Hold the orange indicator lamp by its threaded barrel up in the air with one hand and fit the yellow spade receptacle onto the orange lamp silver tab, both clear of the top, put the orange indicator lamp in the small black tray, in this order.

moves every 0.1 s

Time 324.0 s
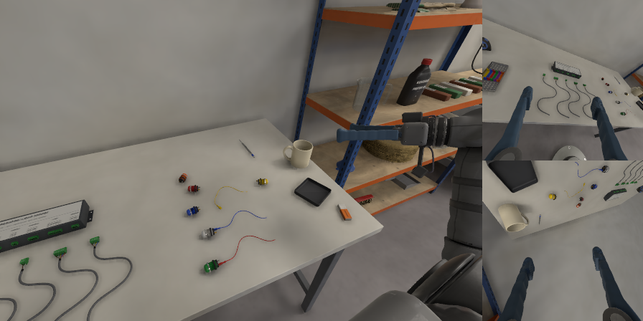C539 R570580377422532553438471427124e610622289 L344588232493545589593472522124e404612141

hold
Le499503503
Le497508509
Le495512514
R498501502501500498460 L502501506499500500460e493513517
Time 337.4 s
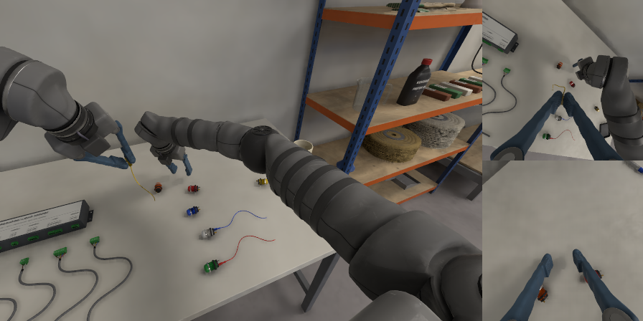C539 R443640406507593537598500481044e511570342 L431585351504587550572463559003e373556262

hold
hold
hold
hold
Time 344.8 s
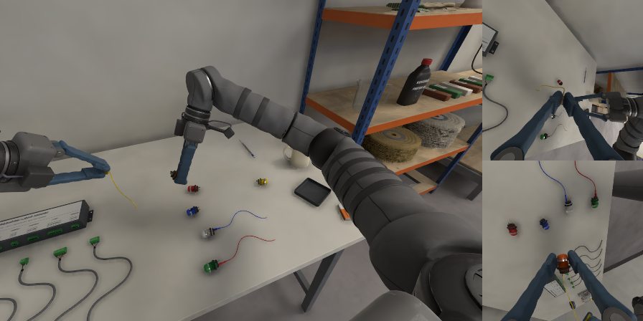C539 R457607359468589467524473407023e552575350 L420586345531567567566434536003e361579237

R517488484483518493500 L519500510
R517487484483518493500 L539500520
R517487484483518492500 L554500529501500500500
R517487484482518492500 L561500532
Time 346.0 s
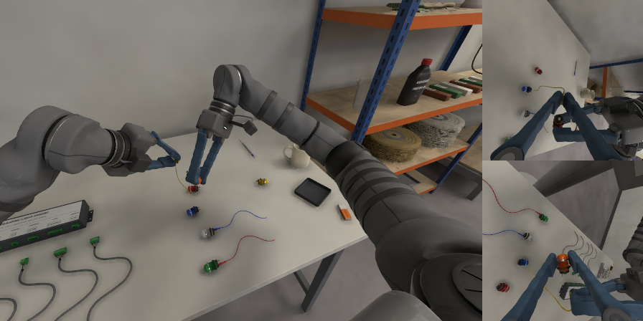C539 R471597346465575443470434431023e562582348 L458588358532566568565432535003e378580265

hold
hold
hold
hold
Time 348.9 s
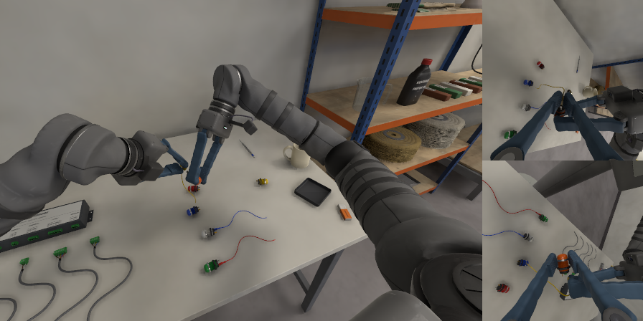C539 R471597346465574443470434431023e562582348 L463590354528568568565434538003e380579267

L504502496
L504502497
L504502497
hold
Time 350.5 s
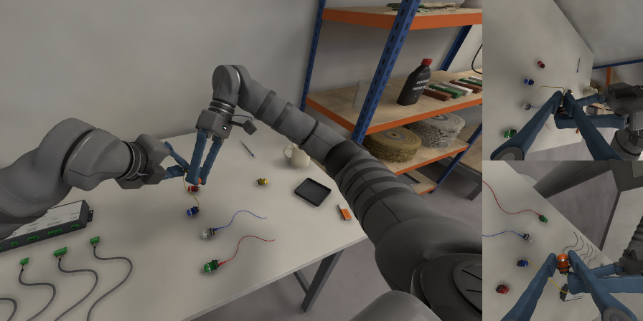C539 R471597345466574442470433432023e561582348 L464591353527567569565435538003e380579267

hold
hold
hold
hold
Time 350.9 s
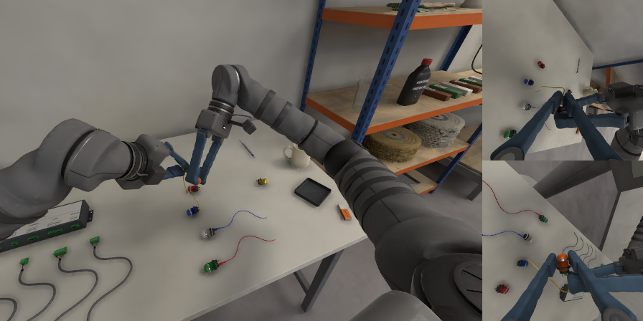C539 R471597346466574442470433432023e561582348 L464591353527567569565435538003e380579267

hold
R499499502 L505502497
R501500500 L503501499499502499510
L502501500499502499507
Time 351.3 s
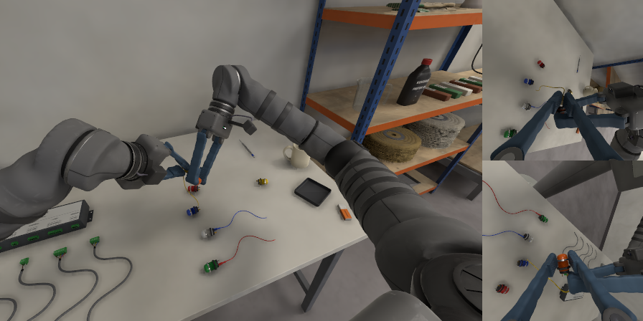C539 R471597345466575443470434431023e561582348 L464591353528567569565435538003e380579267

R501500500
L500500500
L499499501
L497500505
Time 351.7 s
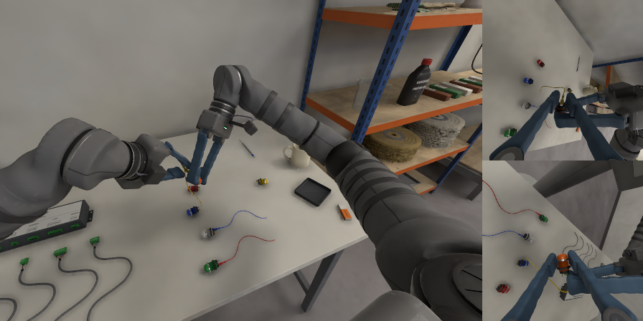C539 R471597345465574443470434431023e562582348 L464591353529567568565434538013e380579267

L496501509
L496501508
hold
L499500502
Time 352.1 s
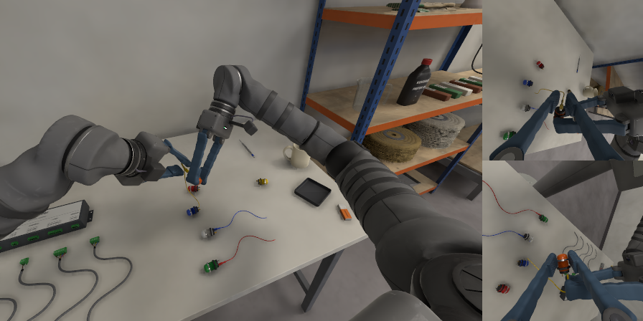C539 R471597345465574443470434431023e562582348 L463591355529568568565434538013e380579267

hold
L500500501500500500487
L500500500
hold
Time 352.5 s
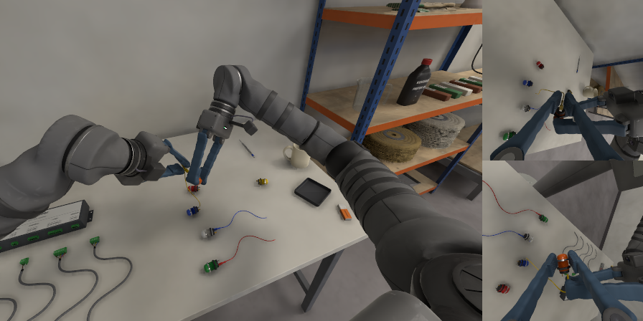C539 R471597345465574443470434431023e562582348 L463591355529568568565434538004e380579267

hold
hold
hold
R499499501 L501501499
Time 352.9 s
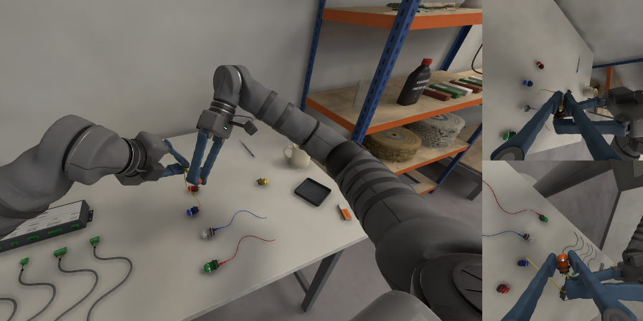C539 R471597345465574443470434431023e562582348 L463591355529568568565434538003e380579267

R497498502 L503501498
R496498503 L504502496
R495497504 L506503495
R494497505 L508504494
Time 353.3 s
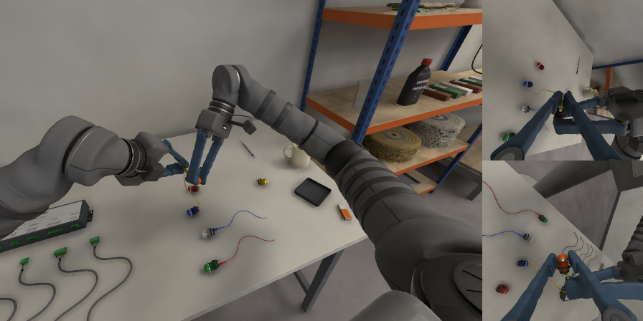C539 R471597346466574442470433432023e561582348 L463591355528567569565434538003e380579267

R494496507 L509504493
R493496508 L511505492
R492495508 L512506491
L513506490
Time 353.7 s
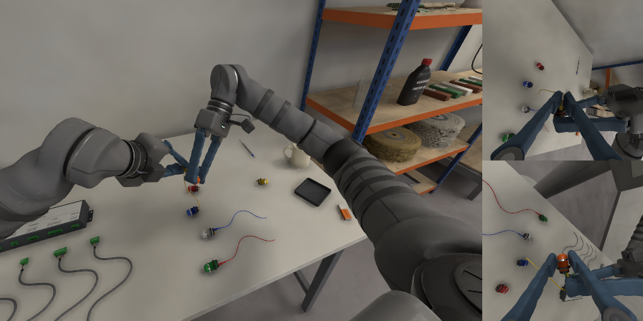C539 R470597346467574442470433432023e560581348 L463591355527566570565434538003e380579267

hold
hold
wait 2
R493495508 L513507491
R493495509 L514507490
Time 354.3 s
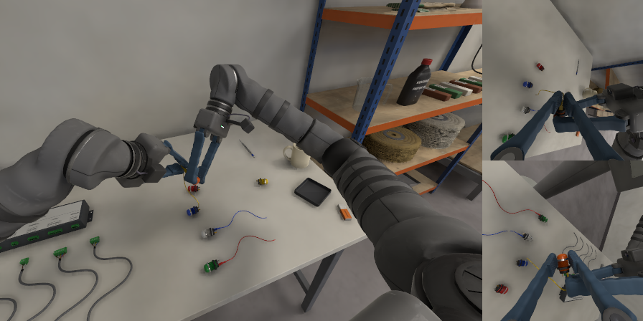C539 R470597346467574441470433432023e560581348 L463591355526566570565434538003e380579267

hold
hold
hold
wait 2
R492494509 L515507489
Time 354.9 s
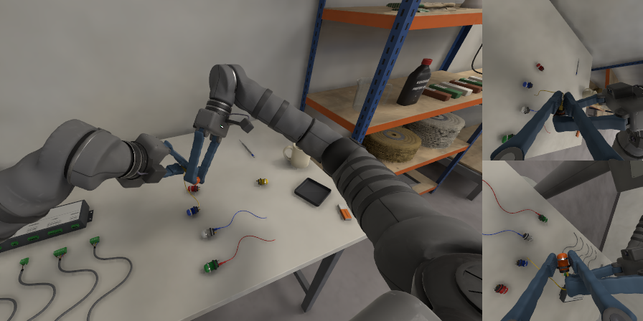C539 R470597346468574441470433432023e559581349 L463591355526566570565434537003e380579267

R491494510 L515508488
hold
hold
R494494509
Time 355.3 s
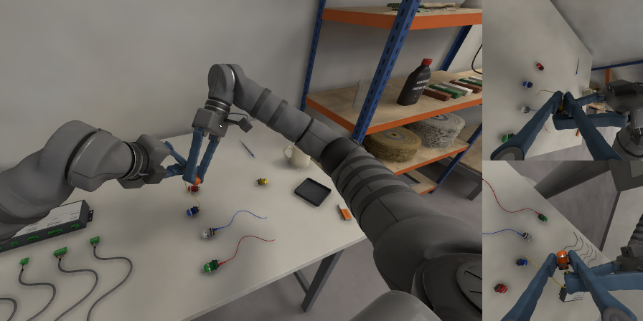C539 R469596346468574441470433432024e559580349 L463591354526566570565434537003e380580267

hold
hold
hold
R496495507 L512507491
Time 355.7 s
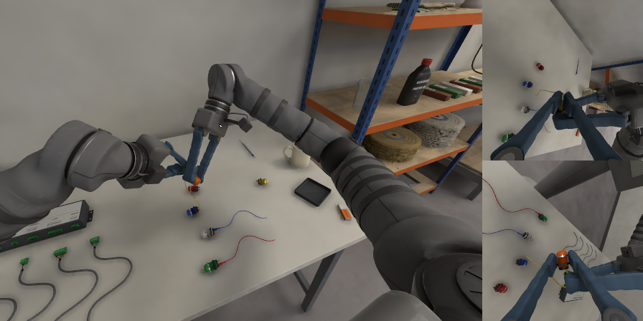C539 R469596346468574441470433432023e559580349 L463591354526566570565434537003e380580267

R498496506 L510506493
R499497504 L509505494
R500497503 L506504496
R501498502 L503503498
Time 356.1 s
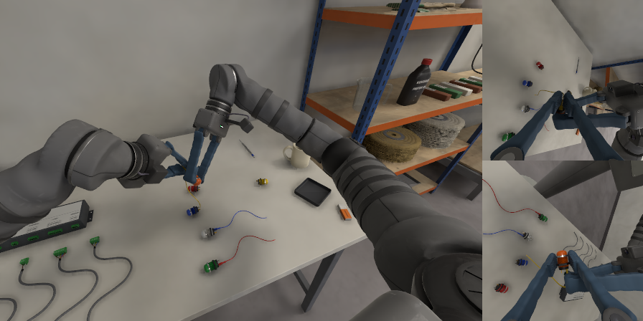C539 R470597346467574442470433432023e560581349 L464591354527566570566434537003e380580267

R502498501 L501502499
R502499500
hold
hold
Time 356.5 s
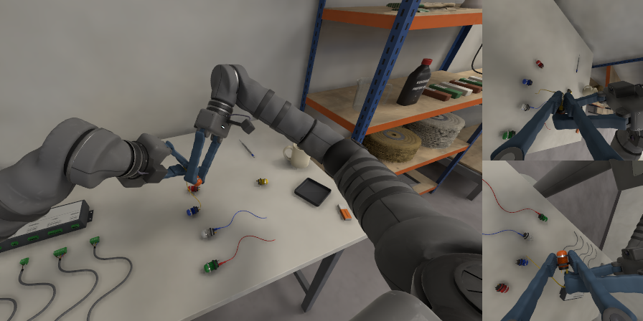C539 R470597346466574443470434432023e561581348 L464592354529567568566434537003e381580267

R501498501 L499501500
hold
hold
hold
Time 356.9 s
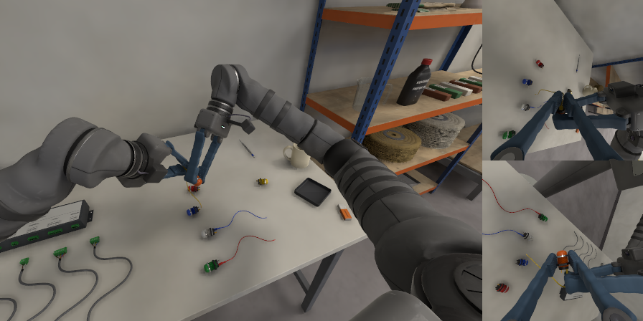C539 R470597346466574443470434432023e561581348 L464592354529567568565434537003e381580267

R502499500 L498501501
R502499499 L497501502
hold
R502499499
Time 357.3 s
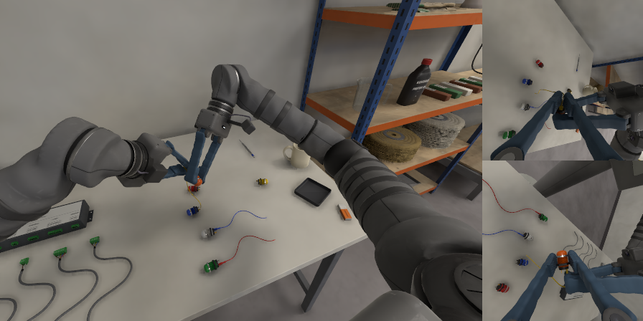C539 R470597346466575443470434431023e561581348 L464592354529567568566434537003e381580267

hold
hold
hold
hold
